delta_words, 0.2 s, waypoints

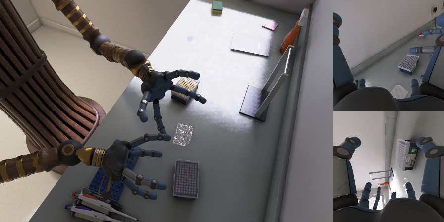R -15 693 231, 98 19 -10, -6 69 72, 191, tips 0 -105 179, 105 0 179, 0 105 179, -105 0 179. L 53 593 387, 59 2 -81, -73 -41 -55, 195, tips 0 137 159, 137 0 162, 0 -137 162, -137 0 162. Camera 823, 1 84 55, 100 -1 0

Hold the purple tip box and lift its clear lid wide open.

R right 6 down 4 close 1t500500500i499500500m500499500r501500500 L right 1 down 1 near 2 tipaway 0t500500500i501500499m500499499r499500499
